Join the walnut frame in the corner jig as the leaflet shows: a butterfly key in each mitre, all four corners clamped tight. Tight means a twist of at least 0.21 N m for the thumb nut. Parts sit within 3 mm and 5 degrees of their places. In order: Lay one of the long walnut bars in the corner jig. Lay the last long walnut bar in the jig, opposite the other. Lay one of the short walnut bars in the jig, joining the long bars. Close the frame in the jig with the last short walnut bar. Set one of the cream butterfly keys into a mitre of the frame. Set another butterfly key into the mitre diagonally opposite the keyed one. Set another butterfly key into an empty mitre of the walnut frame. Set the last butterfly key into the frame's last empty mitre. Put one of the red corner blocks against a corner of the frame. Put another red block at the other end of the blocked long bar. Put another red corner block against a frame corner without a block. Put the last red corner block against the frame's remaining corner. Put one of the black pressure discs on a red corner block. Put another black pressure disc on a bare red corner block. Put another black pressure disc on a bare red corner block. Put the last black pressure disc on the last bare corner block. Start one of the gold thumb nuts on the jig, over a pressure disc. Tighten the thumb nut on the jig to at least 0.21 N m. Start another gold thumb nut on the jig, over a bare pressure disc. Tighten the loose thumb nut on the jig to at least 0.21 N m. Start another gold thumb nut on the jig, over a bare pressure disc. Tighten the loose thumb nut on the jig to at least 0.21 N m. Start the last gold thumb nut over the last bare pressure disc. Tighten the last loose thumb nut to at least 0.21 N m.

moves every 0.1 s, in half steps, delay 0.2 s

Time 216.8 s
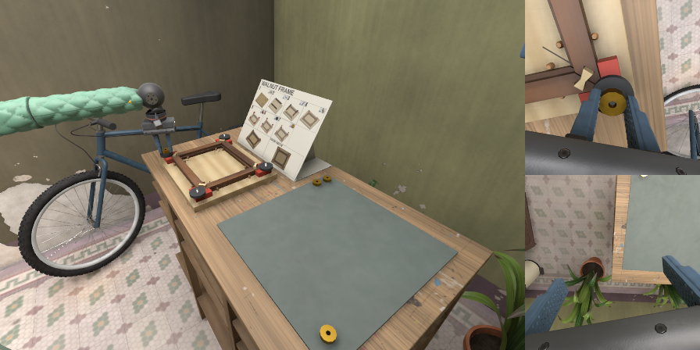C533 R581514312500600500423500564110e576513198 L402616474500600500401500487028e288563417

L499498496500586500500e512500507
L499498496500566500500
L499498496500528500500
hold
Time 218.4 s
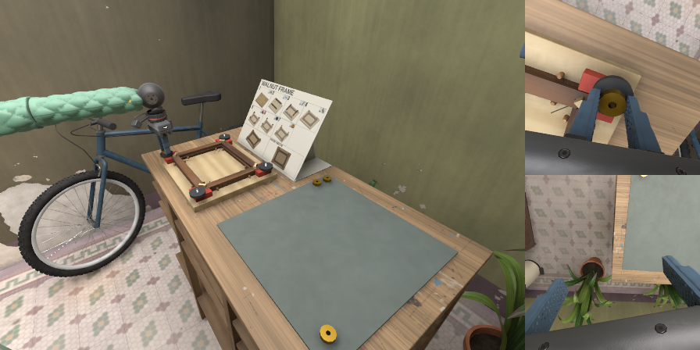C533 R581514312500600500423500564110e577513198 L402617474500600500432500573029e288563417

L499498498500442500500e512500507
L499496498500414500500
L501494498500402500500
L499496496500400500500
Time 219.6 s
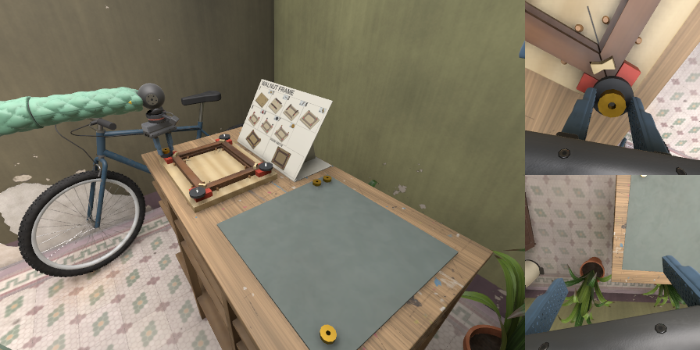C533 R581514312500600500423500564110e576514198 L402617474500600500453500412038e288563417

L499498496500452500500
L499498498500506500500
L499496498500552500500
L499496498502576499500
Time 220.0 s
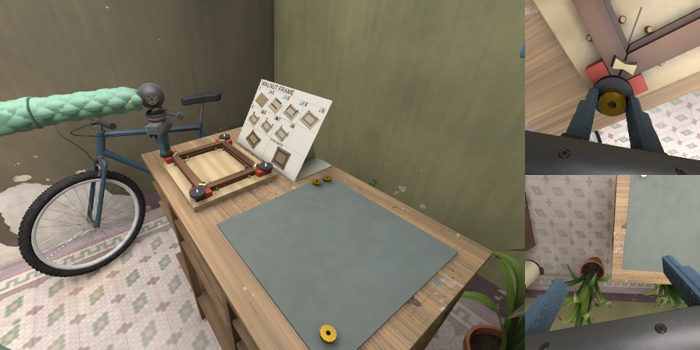C533 R581514312500600500423500564110e576514198 L402617474500600500487500401029e288563417

L499496498502554499500
L501496498500522500500
hold
hold
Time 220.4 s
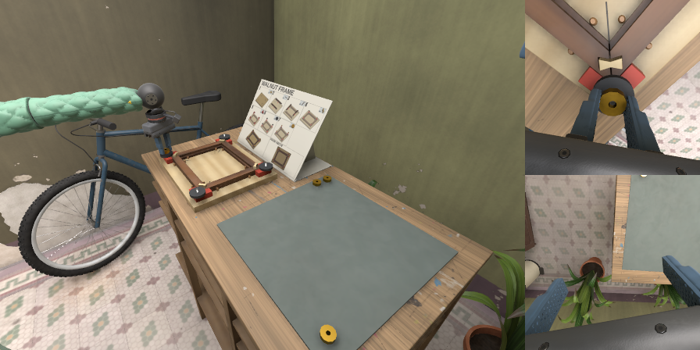C533 R581514312500600500423500564110e576514198 L402617474500600500453500412027e288563417

L501496498500514500500
L501496498500524500500
L499496498500522500500e512498507
L499496498500514500500
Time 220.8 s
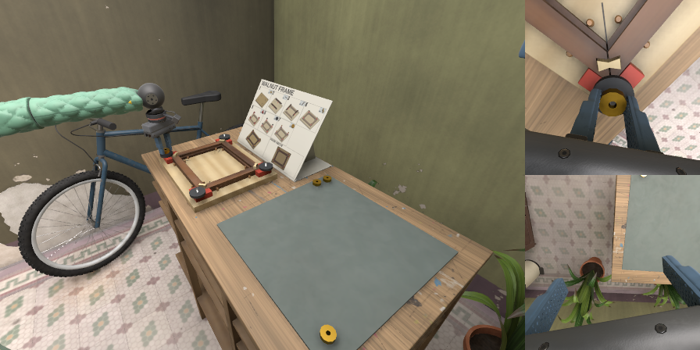C533 R581514312500600500423500564110e576514198 L402617474500600500446500416028e289563417

hold
hold
hold
L499496498502514499500
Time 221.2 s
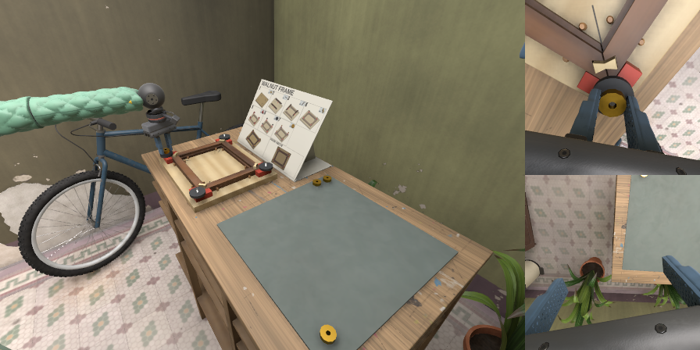C533 R581514312500600500423500564110e577513198 L402617474500600500442500419028e289563417

L499496498502528499500
L499496498500544500500
L499496498500552500500
L499498498500536500500
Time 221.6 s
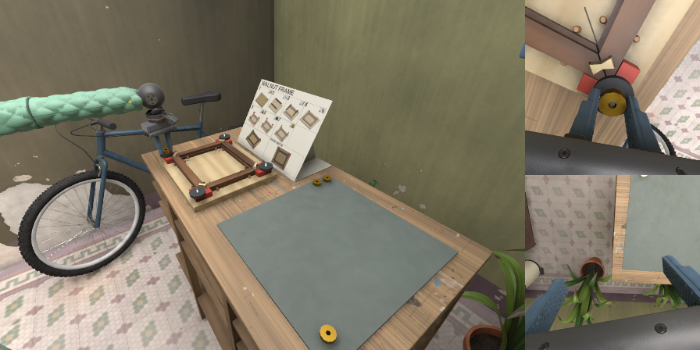C533 R581514312500600500423500564110e576513198 L402617474500600500428500431030e288563417

L499498498500516500500
hold
hold
L499498498500512500500
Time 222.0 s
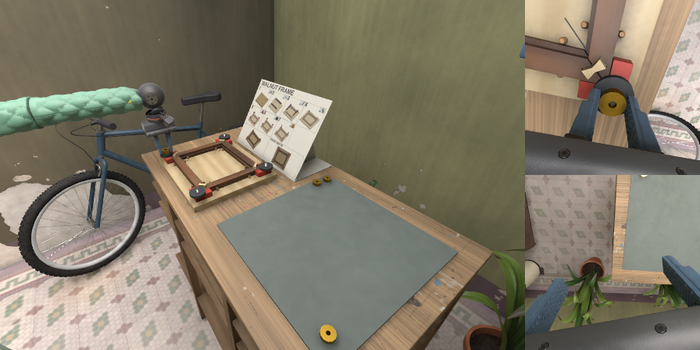C533 R581514312500600500423500564110e576513198 L402617474500600500417500444029e289563417

L499498498500530500500
L501498498500562500500
L501498498500584500500e512500507
L499496498500562500500
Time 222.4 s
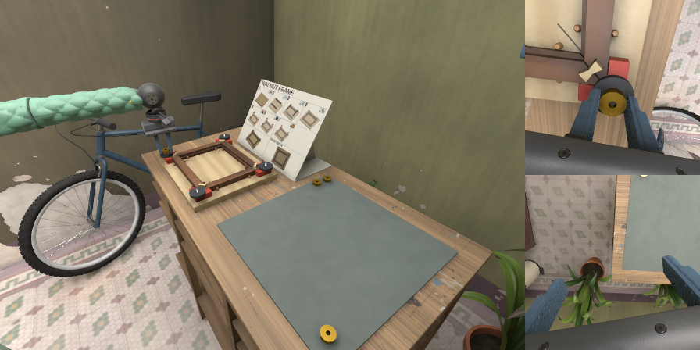C533 R581514312500600500423500564110e576513198 L402617474500600500406500465028e289563417

L499496498500528500500
hold
hold
L499496496502514499500
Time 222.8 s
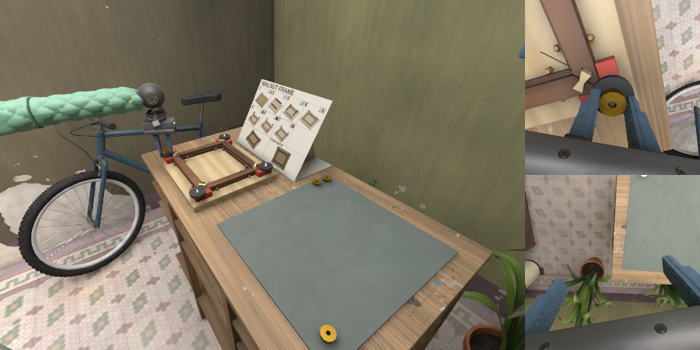C533 R581514312500600500423500564110e577513198 L402617474500600500400500491029e289563417

L499496496502528499500
L499496498500546500500
L499496498500556500500
L501496498500538500500
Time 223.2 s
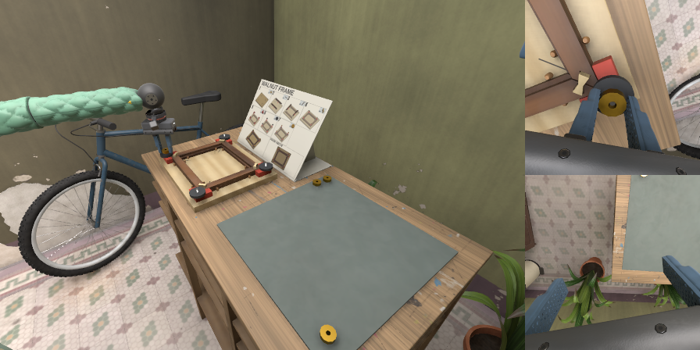C533 R581514312500600500423500564110e577513198 L402617474500600500400500510030e288563417

L499498498500514500500
hold
hold
L499496498500512500500
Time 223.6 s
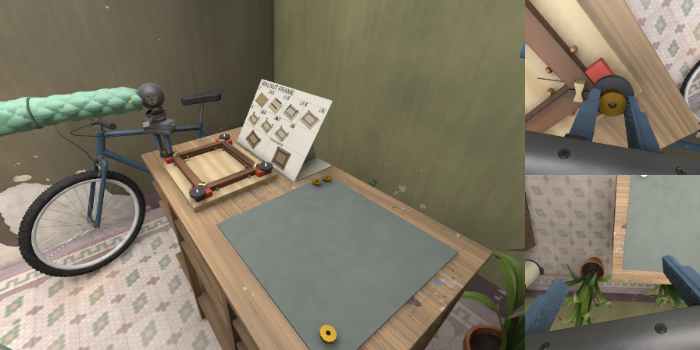C533 R581514312500600500423500564110e577513198 L402617474500600500404500526029e288563417

L499496498500530500500
L499498498500562500500e510496508
L499498496500586500500
L499496496500566500500
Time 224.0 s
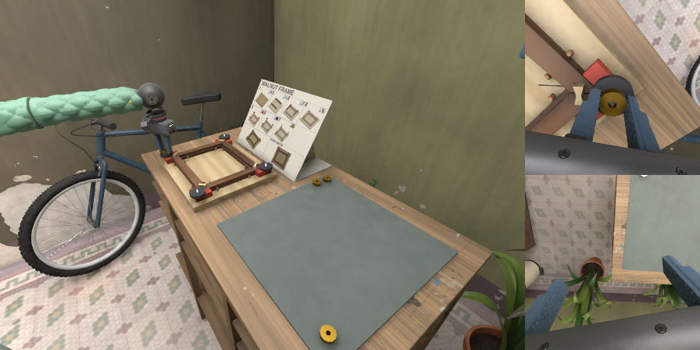C533 R581514312500600500423500564110e576513198 L402617474500600500413500548028e288562417

hold
hold
hold
L499496498500490500514
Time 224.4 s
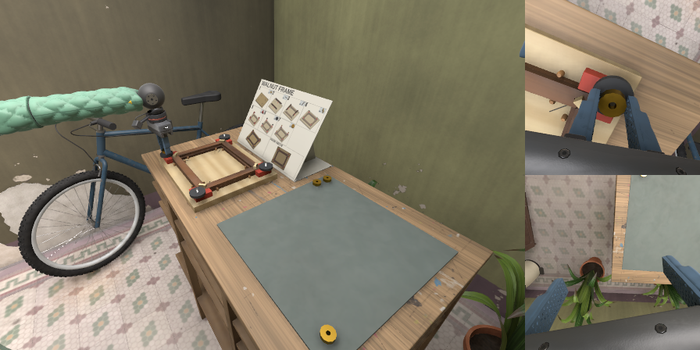C533 R581514312500600500423500564110e576514198 L402617474500600500430500571029e288562417

L499496498500472500509
L501496498500442500500
L501496498502414499500
L499496498502402499500
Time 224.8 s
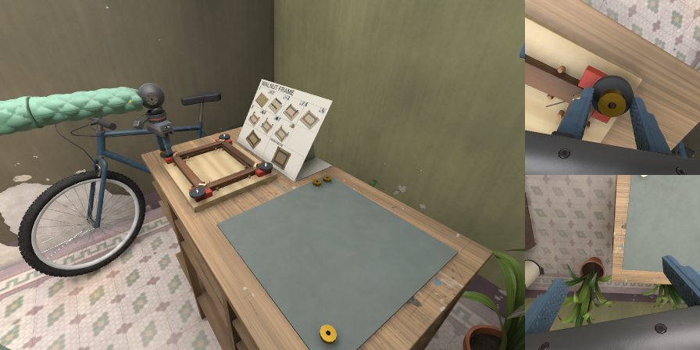C533 R581514312500600500423500564110e576514198 L402617474500600499416500554040e289562417

L499496498500398500500
L499498498500400500500e512498507
L499498498500398500500
L499496498500398500500
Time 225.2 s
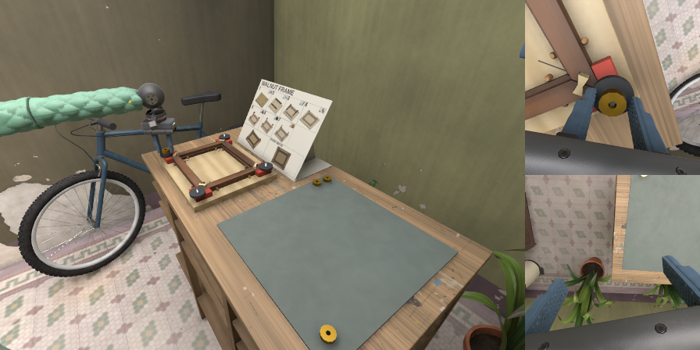C533 R581514312500600500423500564110e576514198 L402617474500600500401500484038e289563417

L499498496500398500500
L499494498500400500500
L499496498500396500500
L499498498500396500500e515500508
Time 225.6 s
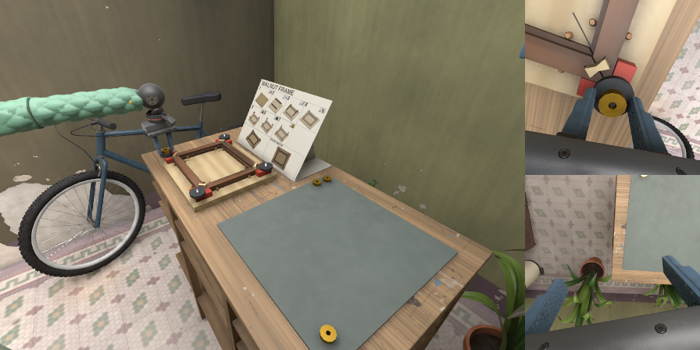C533 R581514312500600500423500564110e576513198 L402617474500600500438500421038e289563417

L499496496500406500462
L499494498502452499500
L499498498502506499500
L501498498500556500500
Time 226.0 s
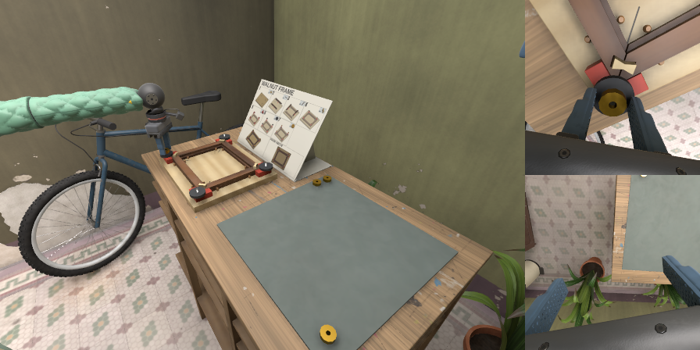C533 R581514312500600500423500564110e577513198 L402617474500600500493500400035e288563417

L499498498500580500500
L501498498500558500500
L499498498500524500500
hold
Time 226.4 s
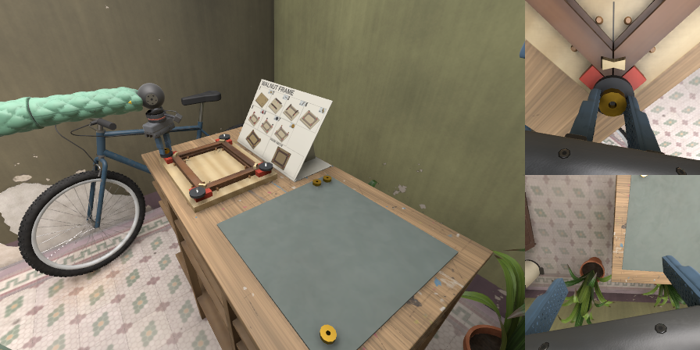C533 R581514312500600500423500564110e577513198 L402617474500600500454500411028e288563417

hold
L499496498500502500515
L501496498500502500510
hold
hold
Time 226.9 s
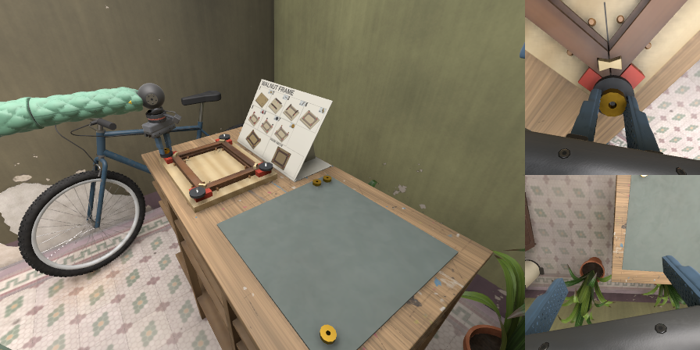C533 R581514312500600500423500564110e577513198 L402617474500600500452500412029e289563417

hold
hold
L499494496
L499478496
L501460496
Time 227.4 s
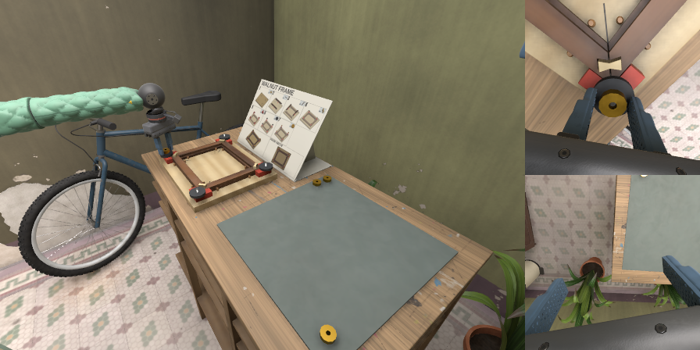C533 R581514312500600500423500564110e577513198 L402617474500600500452500412037e289563417

L507458488
L518466474500500500506
L539478446500498500500e523494515
L561488421
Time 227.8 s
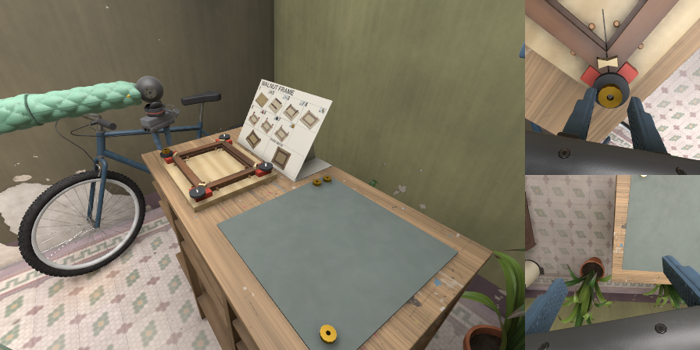C533 R580514312500600500423500564110e577513198 L404610471500600500452500412037e289562417

L576492400500494500500
L586494389500490500500
L587498385500488500500
L585498387500488500500e569506533
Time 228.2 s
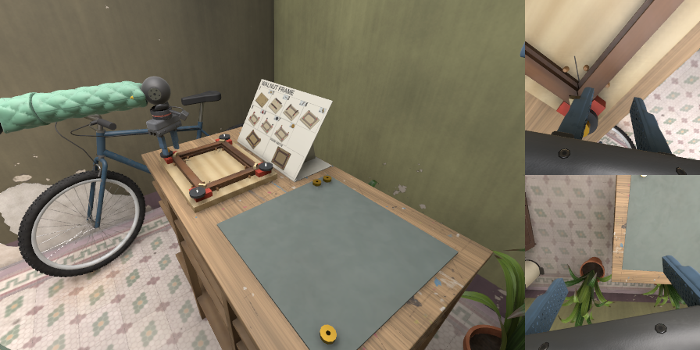C533 R581514312500600500423500564110e576514198 L419608452500600500456500410043e296562421

L585498387500488500500
L585496387500488500500
L587498385498488499500
L587498385498488499500e602510532
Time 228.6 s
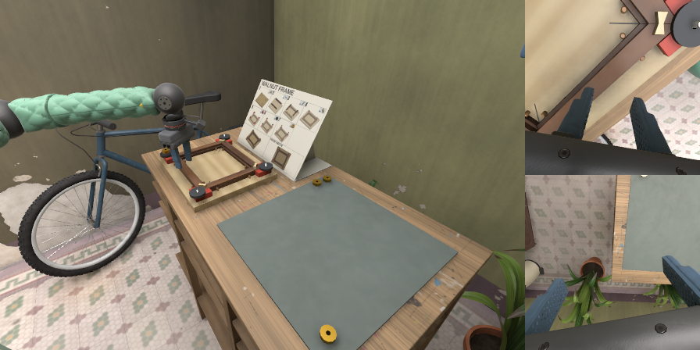C533 R581514312500600500423500564110e576514198 L437608428500600501464501407043e311563427

L583498388500488500500e610504530
L585498387500488500500
L583498388500488500500
L585496387498488499500
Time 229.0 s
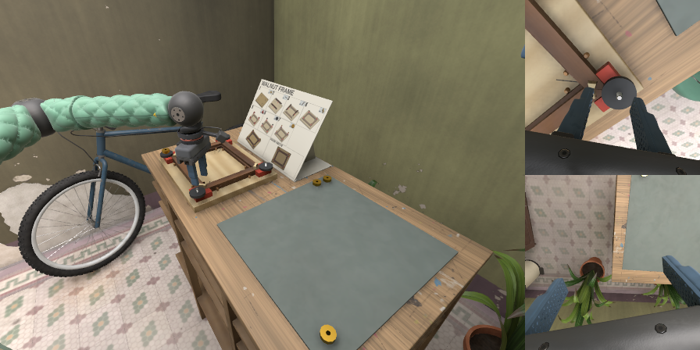C533 R581514312500600500423500564110e576514198 L455609404500600501473501404043e333564433

L584496390498488499500
L582498390500488500500e636506504
L583498386500488500500e644504496
L585496385499488498500e644504487
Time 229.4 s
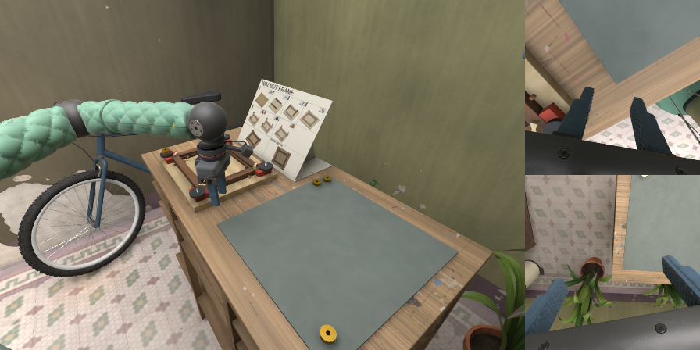C533 R581514312500600500423500564110e576514198 L473608381499600500481500402043e361566435

L585496387499488498500
L582498390500488500500
L582498390500490500500
L582498390499488498500
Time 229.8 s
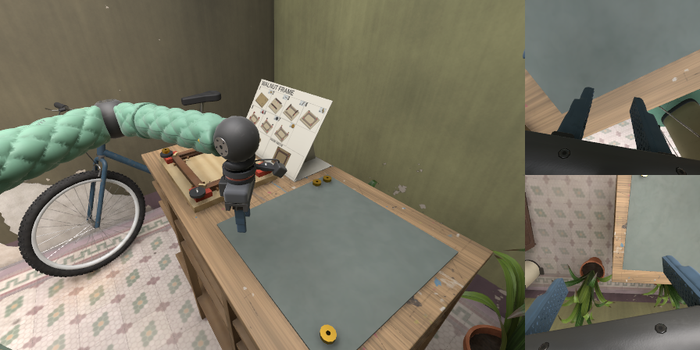C533 R581514312500600500423500564110e576513198 L492608356499600500490500400043e391566431

L582498390499488498500
L583498388499488498500
L582502390499490498500
L581508388499490498500
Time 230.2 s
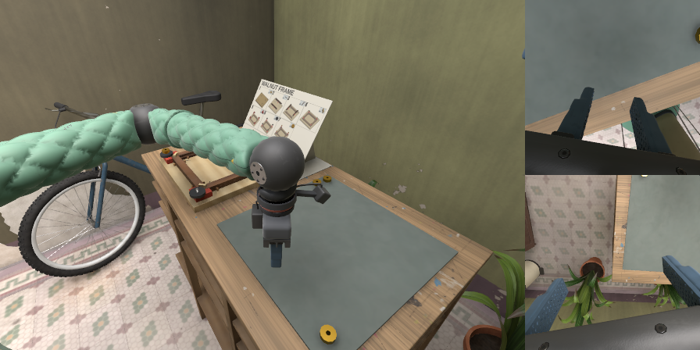C533 R581514312500600500423500564110e576513198 L510608333499600500499500400043e420567420

L571516404
L560524417499496498500
L539532446
L518532476
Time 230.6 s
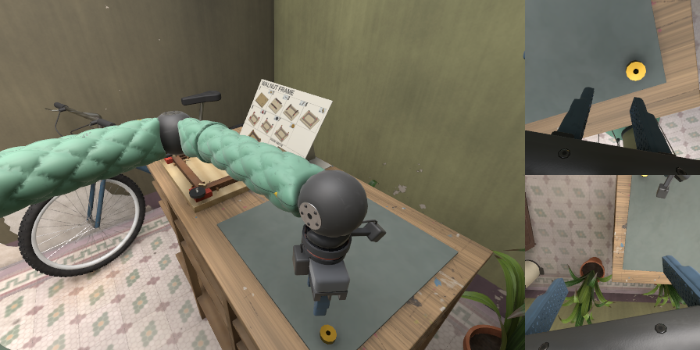C533 R581514312500600500423500564110e576513199 L526612311499600500504500400043e442569405

L504520493
hold
hold
hold
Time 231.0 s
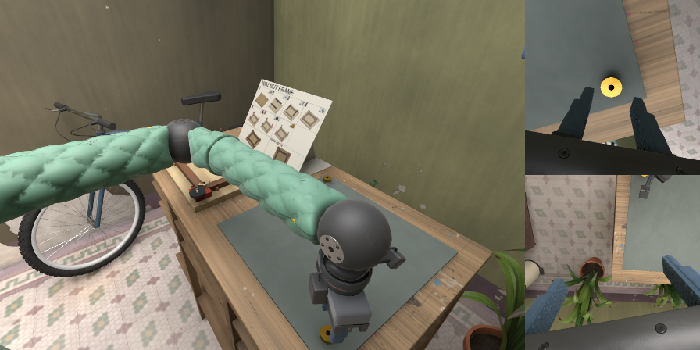C533 R581514312500600500423500564110e576513199 L528617308500600500505500400043e445571402

hold
hold
L496498501
L495498504
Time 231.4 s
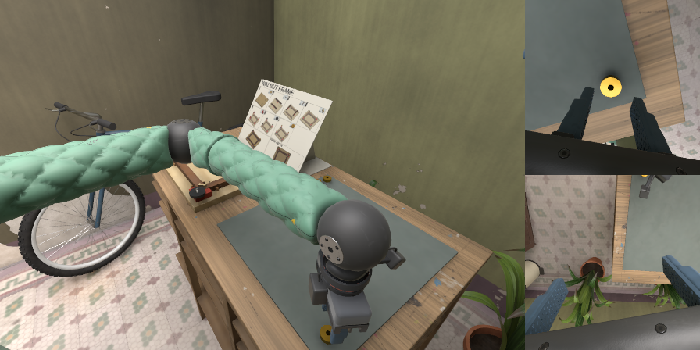C533 R581514312500600500423500564110e576513199 L528617308500600500504500400043e445571402

hold
L496496501
hold
hold
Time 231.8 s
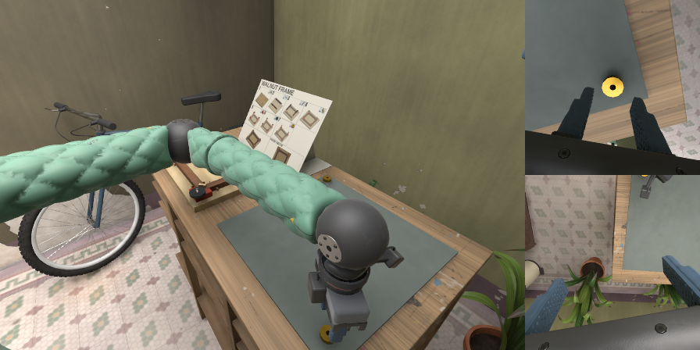C533 R581514312500600500423500564110e576513199 L528617308500600500504500400043e445571402

L496512499
L496528499
L498540501
L498546501
L498536499
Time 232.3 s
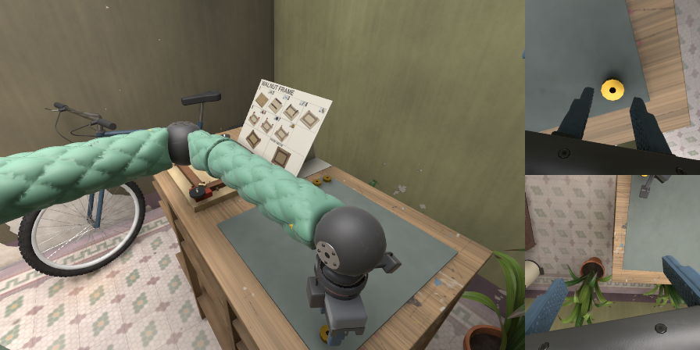C533 R581514312500600500423500564110e576513199 L528623308500600500504500400043e444574402

L498522499
L496510499
hold
hold
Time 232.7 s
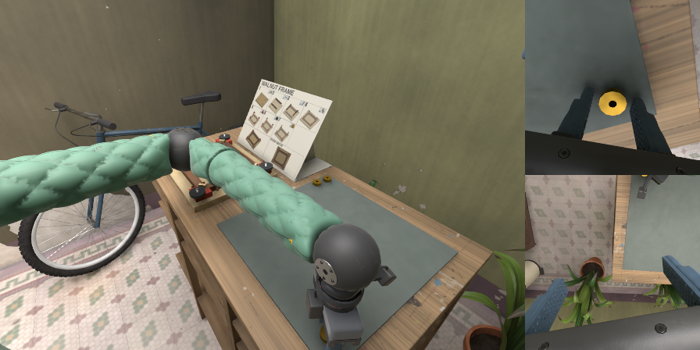C533 R581514312500600500423500564110e576513199 L528629308500600500504500400043e444578402

L498496501500500500460
L498496501500500500460
L498498499500500500460
L498498499500500500472
hold
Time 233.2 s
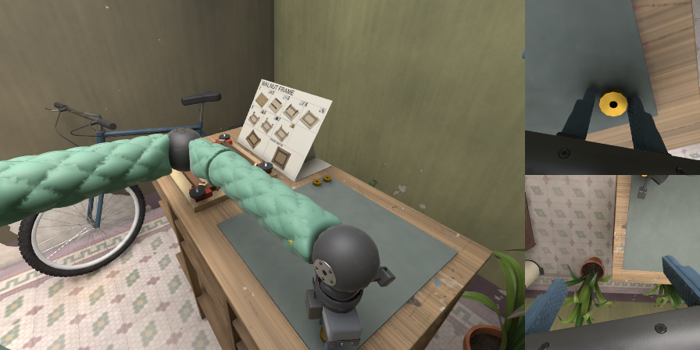C533 R581514312500600500423500564110e576513199 L528629309500600500504500400028e444578402

hold
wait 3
L496478501
L495458504
L485442514
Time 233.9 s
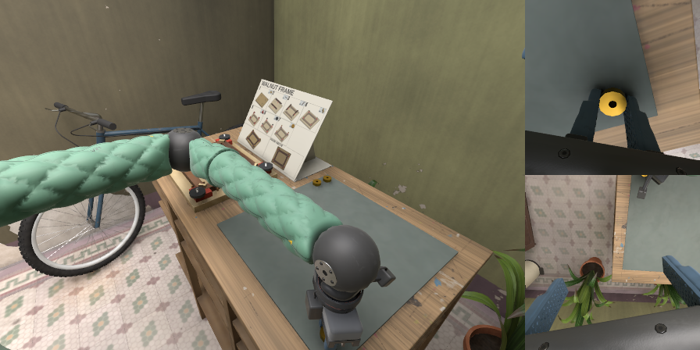C533 R581514312500600500423500564110e576513199 L528628309500600500504500400027e444577402

L473436528500494500500
L456438550500480500500
L441452566500464500500
L430464584500442500500
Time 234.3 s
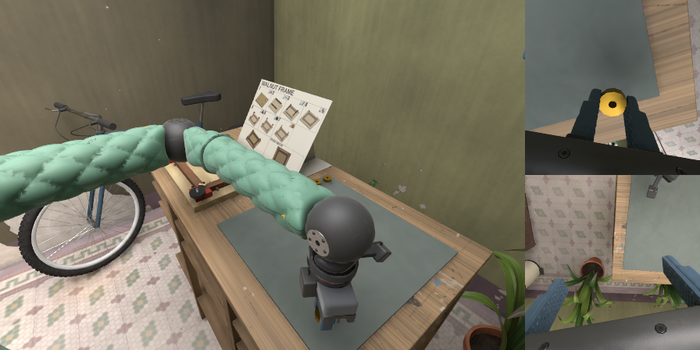C533 R581514312500600500423500564110e576513199 L523616315500600500511500401027e438571407

L422476592500428500500
L419486597501420502500
L415492598501418502500
L415496598501418502500
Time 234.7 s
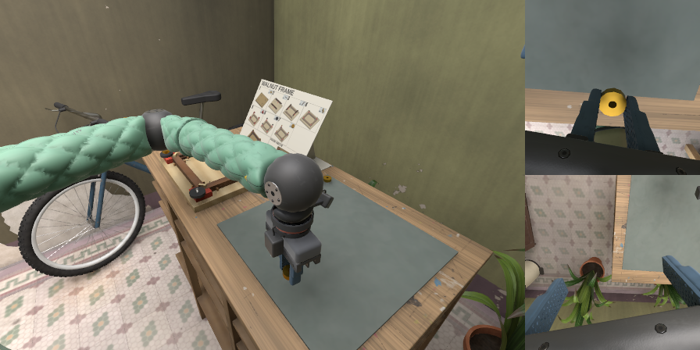C533 R581514312500600500423500564110e576513199 L507610334500600500557500418027e417570421

L417498598500420500500
L416498600500418500500
L417498598501420502500
L416498600501418502500e372500525
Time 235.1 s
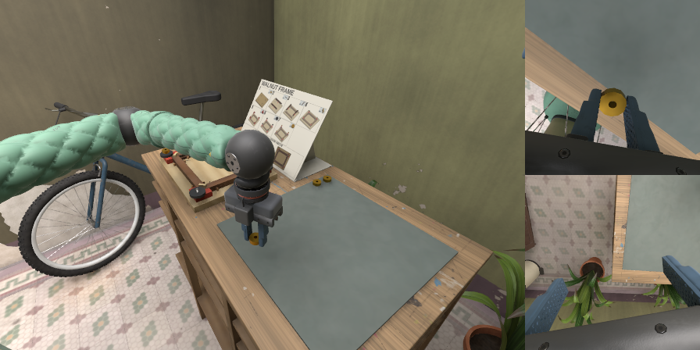C533 R581514312500600500423500564110e576513198 L490610355501600500593499464027e390571431

L416498600500418500500e370498517
L416496600500418500500e370496511
L416496600500418500500
L414500601501418502500
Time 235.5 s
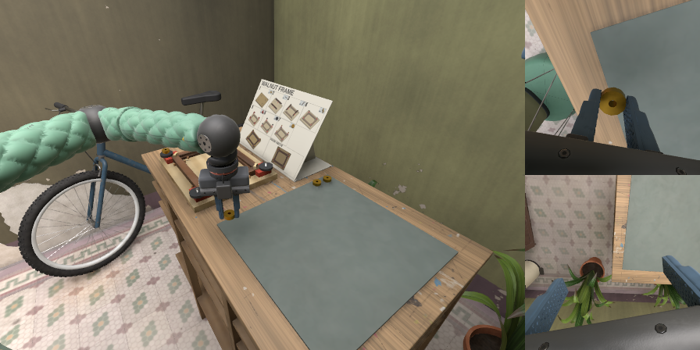C533 R581514312500600500423500564110e576513198 L473610376500600500597500523027e362570435

L416500600501420502500
L420500595500434500500
L425502589500450500500
L441506566500472500500
